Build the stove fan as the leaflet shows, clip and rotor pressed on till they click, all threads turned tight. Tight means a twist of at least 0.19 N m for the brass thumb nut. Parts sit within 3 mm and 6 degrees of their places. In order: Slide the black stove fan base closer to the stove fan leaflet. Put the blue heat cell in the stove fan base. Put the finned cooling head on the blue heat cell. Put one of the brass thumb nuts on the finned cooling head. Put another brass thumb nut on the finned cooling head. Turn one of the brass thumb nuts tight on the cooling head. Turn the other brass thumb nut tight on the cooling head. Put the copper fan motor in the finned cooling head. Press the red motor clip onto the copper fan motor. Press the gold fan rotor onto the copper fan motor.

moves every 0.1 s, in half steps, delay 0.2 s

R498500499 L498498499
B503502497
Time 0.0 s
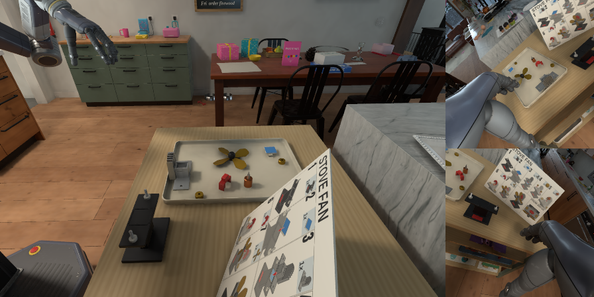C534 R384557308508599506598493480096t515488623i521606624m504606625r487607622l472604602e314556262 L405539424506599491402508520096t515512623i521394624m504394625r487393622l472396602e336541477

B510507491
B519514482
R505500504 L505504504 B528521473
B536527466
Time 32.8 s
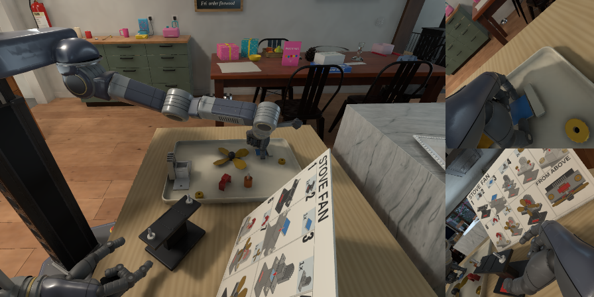C534 R456603313557518580582501442046t515505624i515588625m506544574r490540566l479539560e335622307 L536624426501600500500500400021t517479607i517429608m506456565r490459558l479459553e463576428

L496480498t500495498m500499499r500499499
L496478500
L497478501
L497476501
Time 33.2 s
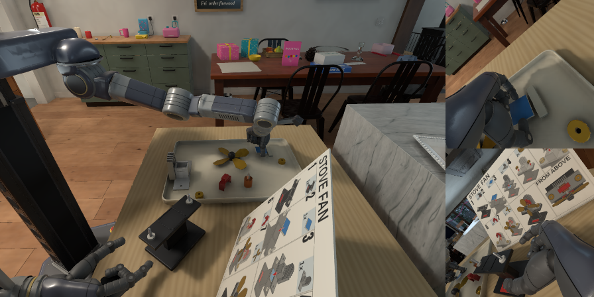C534 R456603313557518580582501442046t515505624i515588625m506544574r490540566l479539560e335622307 L536620426501600500500500400022t517479607i517429608m506455563r490458556l478458551e463575429

L496474500
L497474501
L497478501
L497486501
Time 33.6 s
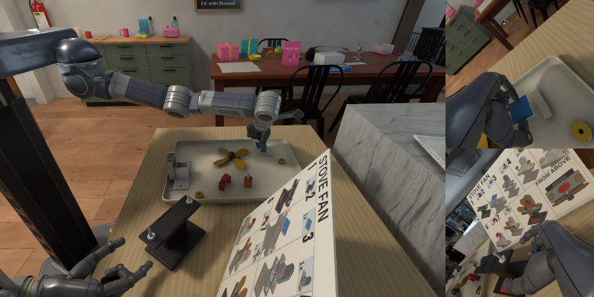C534 R456603313557518580582501442046t515505624i515588625m506544574r490540566l479539560e335622307 L536616426501600500500500400022t517479607i517429608m506455562r490458556l478458551e464574430

hold
hold
hold
L492492488500506496500
L486484477501514492500
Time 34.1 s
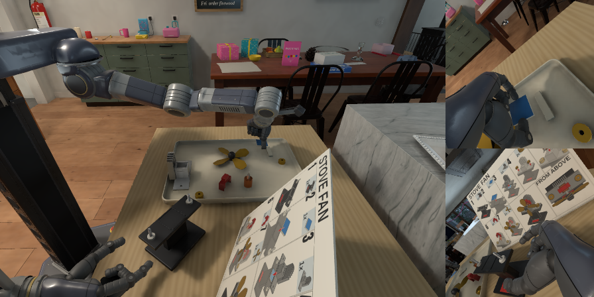C534 R456603313557518580582501442046t515505624i515588625m506544574r490540566l479539560e335622307 L536614426501600500500500400022t517479607i517429608m506455562r490458556l478458551e464572430

L480478468503520488500
L476472462502526486500
L474470457502528486500
L473470455502530486500
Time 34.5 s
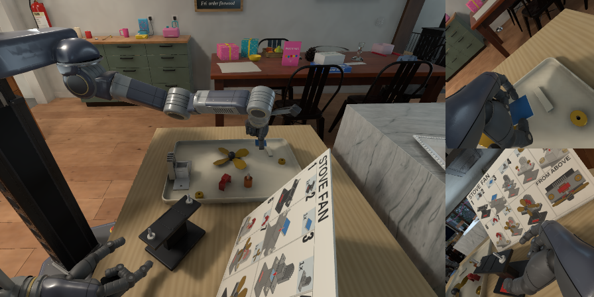C534 R456603313557518580582501442046t515505624i515588625m506544574r490540566l479539560e335622307 L534610420508600500488501401022t517479607i517429608m506455562r490458556l478458551e462580435

L473468455502532484500e492518519
L473470455502532484500e495512517
L471472454502530486500
L469472453503532488500
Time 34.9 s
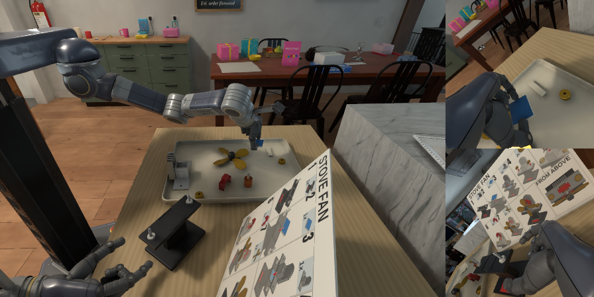C534 R456603313557518580582501442046t515505624i515588625m506544574r490540566l479539560e335622307 L529604411519598499468505405022t517479607i517429608m506455562r490458556l478458551e460584439

L469474453503532488500
L469476453502532490500
L469476453502534490500
L468478452501534492500
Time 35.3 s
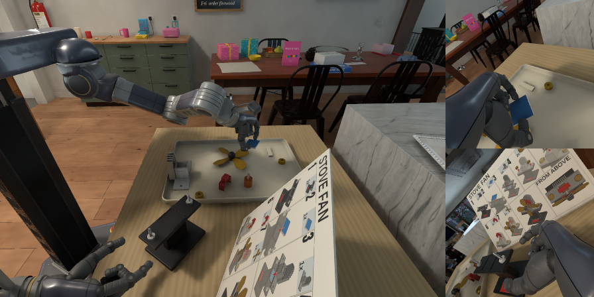C534 R456603313557518580582501442046t515505624i515588625m506544574r490540566l479539560e335622307 L522597399529596495444512418022t517479607i517429608m506455562r490458556l478458551e459587441

L465480453502534494500e500498504
L465482453504534495500e500498504
L465482453504534495500e500498500
L463484453503534497500e501498498
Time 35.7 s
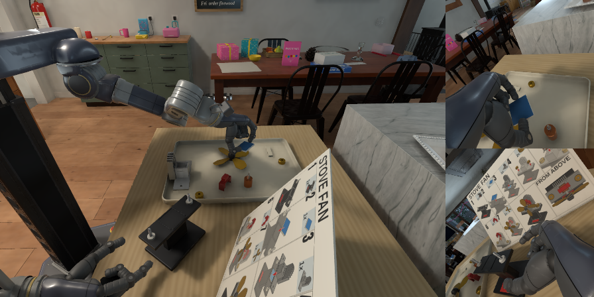C534 R456603313557518580582501442046t515505624i515588625m506544574r490540566l479539560e335622307 L516593389532594489428517433022t517479607i517429608m506455562r490458556l478458551e458587442

L463484453503534497500e502500496
L461486452503536497500e502498496
L461486452504536500500e503494493
L461488454506534502500e504494491
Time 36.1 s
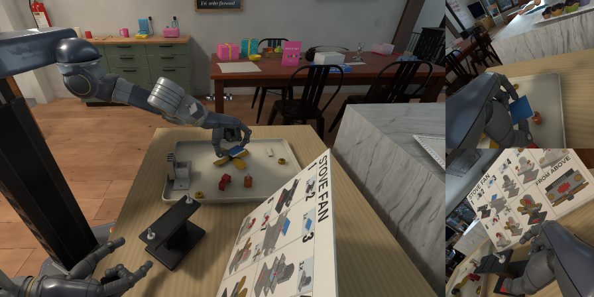C534 R456603313557518580582501442046t515505624i515588625m506544574r490540566l479539560e335622307 L508589377531594483412522458022t517479607i517429608m506455562r490458556l478458551e459587441

L460490456506534502500e505494489
L460492456506534502500e505492489
L459492453507534505500
L458494455507534505500
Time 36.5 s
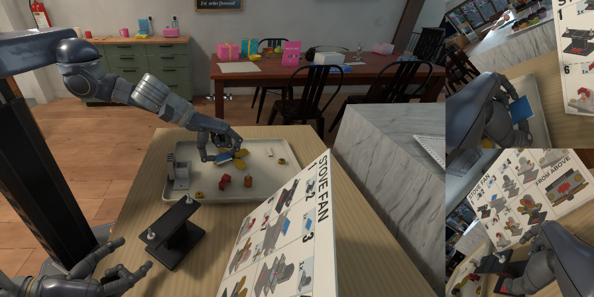C534 R456603313557518580582501442046t515505624i515588625m506544574r490540566l479539560e335622307 L500587368526595480404522481022t517479607i517429608m506455562r490458556l478458551e459586440

L458496455507534505500
L458496455509532506500
L458496455510532508500e506484474
L458498455510534508500e505484476
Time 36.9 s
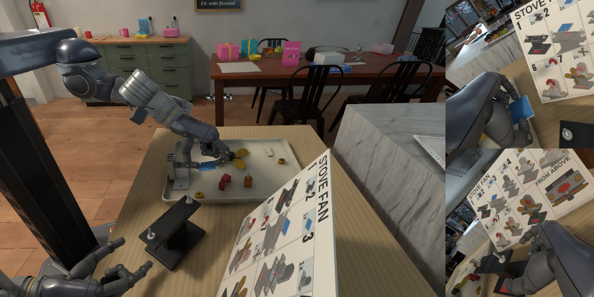C534 R456603313557518580582501442046t515505624i515588625m506544574r490540566l479539560e335622307 L491587357517596480402519508022t517479607i517429608m506455562r490458556l478458551e460584436

L455500456510532508500e504486474
L455502456510532508500
L456506454509532510500
L458514455509530510500
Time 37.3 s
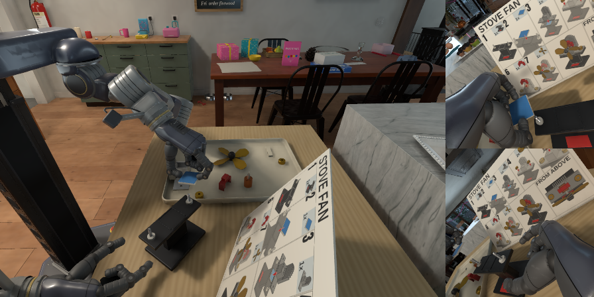C534 R456603313557518580582501442046t515505624i515588625m506544574r490540566l479539560e335622307 L481587347507599485406512533022t517479607i517429608m506455562r490458556l478458551e461581430

L468534461508524507500
L482550469507516505500
L494552483503508503500e493520501
L501540492
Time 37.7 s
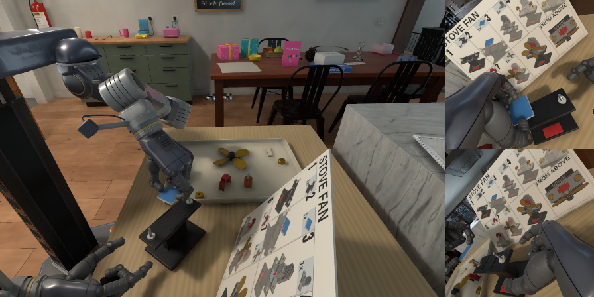C534 R456603313557518580582501442046t515505624i515588625m506544574r490540566l479539560e335622307 L472591337497600491416502554022t517479607i517429608m506455562r490458556l478458551e461580423

L503522499
L499506502
hold
hold
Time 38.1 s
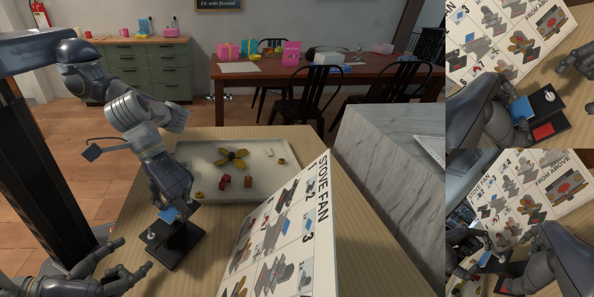C534 R456603313557518580582501442046t515505624i515588625m506544574r490540566l479539560e335622307 L472600334495600493418500557022t517479607i517429608m506455562r490458556l478458551e459584423

L501504503498502499500
L503510503497502501500
L502512505
L499508502
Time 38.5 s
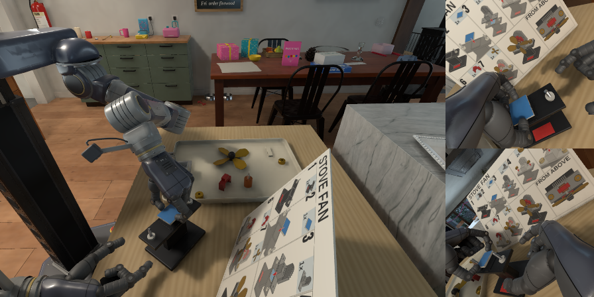C534 R456603313557518580582501442046t515505624i515588625m506544574r490540566l479539560e335622307 L472601334495600492418501557022t517479607i517429608m506455562r490458556l478458551e459585424

L497506501
L497504501t500496498i501504499r500499500
L499502502t500499500i500501500
Lt500501500i500499500r500501500
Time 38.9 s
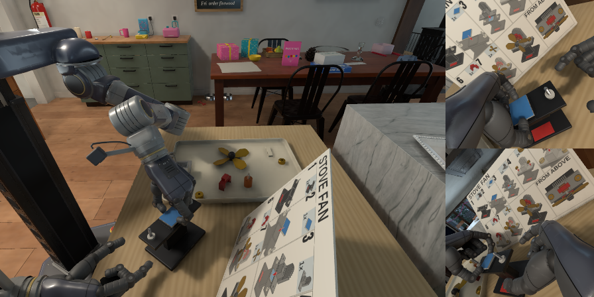C534 R456603313557518580582501442046t515505624i515588625m506544574r490540566l479539560e335622307 L472603334495600492418500558022t517479607i517429608m506455562r490458556l478458551e458587424

Lt500503500i500498499r500501500
Lt499504500i500496500
Lt499505501i499493500m500501505r500501502l501502502
Lt499503500m500501506r500501506l500502505
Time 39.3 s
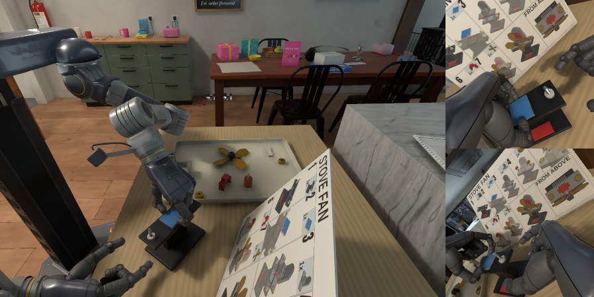C534 R456603313557518580582501442046t515505624i515588625m506544574r490540566l479539560e335622307 L472603334495600492418500557024t517480607i517428608m506455562r490458556l478458551e458587424

Lm500500506l500502505
Lm500500506
Lm500501505r500500502l500500502
Lm500501504r500500502
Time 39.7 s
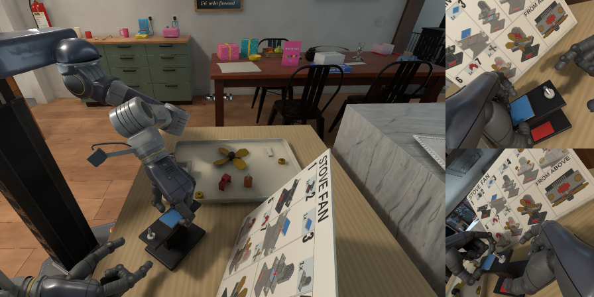C534 R456603313557518580582501442046t515505624i515588625m506544574r490540566l479539560e335622307 L472603334495600492418500557031t516484607i516421608m506455569r490459562l478461556e458587424

Ll501500502
Lm500500501r500500502
Lr500500502l500500502
hold
Ll500500501
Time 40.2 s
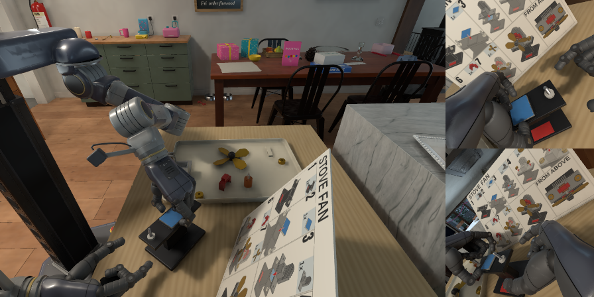C534 R456603313557518580582501442046t515505624i515588625m506544574r490540566l479539560e335622307 L472603334495600492418500557030t516484607i516421608m506457574r490460565l479461558e458587424

R499500502 L499496502
Re501496503 L499492502e500492500
L497488501e500488500
R497500501e499488508 L497486501e500486500
Re498486510 L499482502e500482500
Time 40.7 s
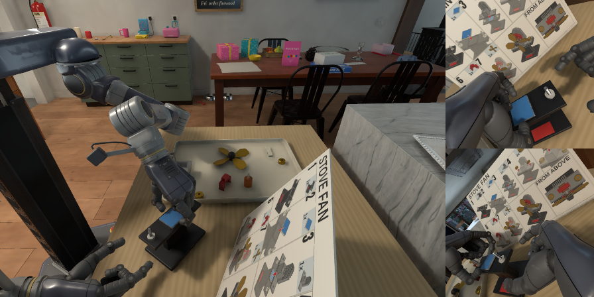C534 R456603313557518580582500442046t515505624i515588625m506544574r490540566l479539560e335621308 L472602334495600492418500557030t516484607i516421608m506457574r490459566l479461559e458585424

Re499484513 L499478502e500478500
Re501480513 L499474502e500474500
Re500478515 L499470502e500472500
Re501474518 L499466502e500468500
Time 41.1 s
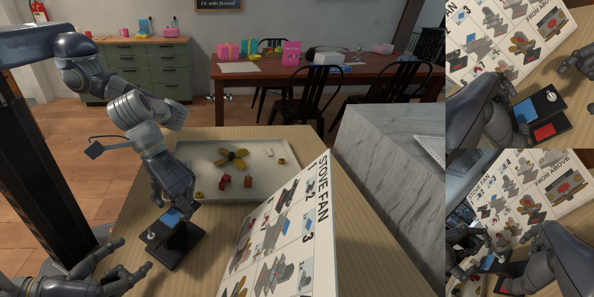C534 R456603313557517580582500442046t515505624i515588625m506544574r490540566l479539560e334618311 L472598334495600492418500557030t516484607i516421608m506457574r490459566l479461559e459580424

Re501472518 L497464501e500466500
Re501470518 L497462501e500464500
Re502468516 L497460501e500462500
Re502466516 L499458502e500460500
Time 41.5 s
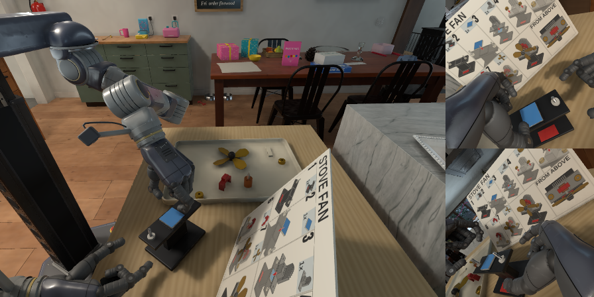C534 R456603313557517580582500442046t515505624i515588625m506544574r490540566l479539560e334612315 L472590334495600492418500557030t516484607i516421608m506457574r490459566l479461559e459573424

Re505466515 L498458504e500460500
Re504466512 L498456504e500460500
Re504464510 L499454502e501458498
Re504462510 L497456501e501458498
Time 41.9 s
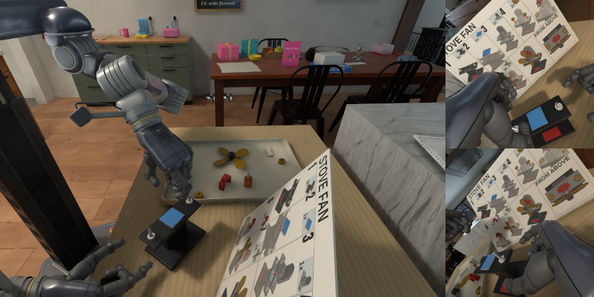C534 R456603313557517580582500442046t515505624i515588625m506544574r490540566l479539560e335604319 L472581334495600492418500557030t516484607i516421608m506457574r490459566l479461559e459563424

Re505462509 L497456501e501458498
Re506462507 L497456501e501458498
Re505462504 L499458502e500458500
Re506462502 L499460502e500460500
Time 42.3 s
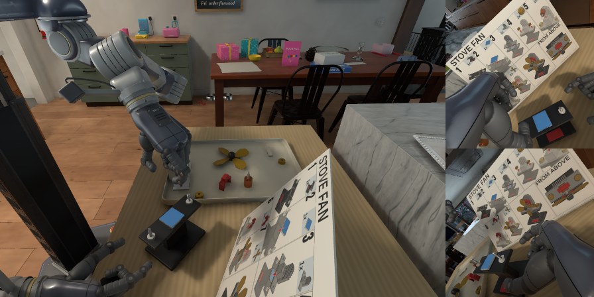C534 R456603313557517580582500442046t515505624i515588625m506544574r490540566l479539560e336596322 L472571334495600492418500557030t516484607i516421608m506457574r490459566l479461559e459554424

Re506462500 L499460502e500462500
Re507460499 L497462501e498464499
Re506458496 L497466501e497464501
Re507458494 L497468501e498464504
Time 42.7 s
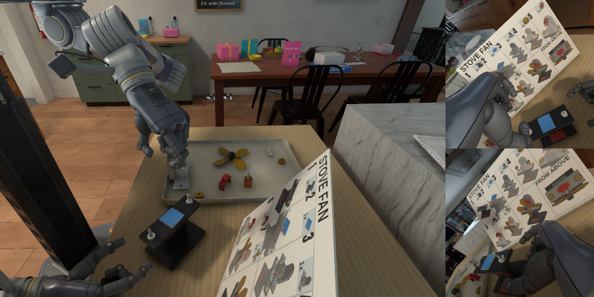C534 R456603313557517580582500442046t515505624i515588625m506544574r490540566l479539560e337589323 L472563334495600492418500557030t516484607i516421608m506457574r490459566l479461559e459547424

Re507466494 L499472502e499470502
Re507474494 L499476502e500476500
Re504480495 L499478502e500480500
Re504482495 L499482502e500484500
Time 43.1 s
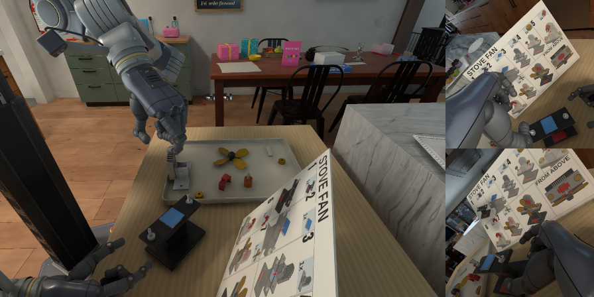C534 R456604313557517580582500442046t515505624i515588625m506544574r490540566l479539560e339580322 L472556334495600492418500558030t516484607i516421608m506457574r490459566l479461559e458538425

L499486502e500488500
L497490501e500492500
hold
hold
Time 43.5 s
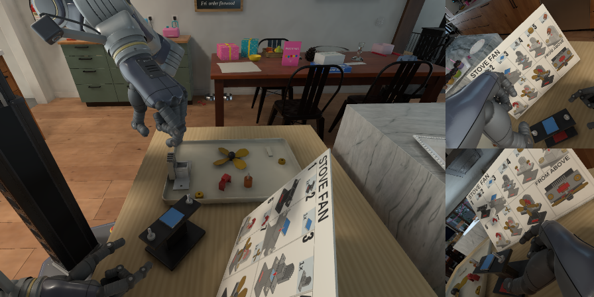C534 R456604313557517580582500442046t515505624i515588625m506544574r490540566l479539560e339577322 L472552334495600492418500557030t516484607i516421608m506457574r490459566l479461559e458535425

hold
Lt501501502i500499503
Lt502506510i499492512
Lt502515516i499482516
Lt499522513i500477511
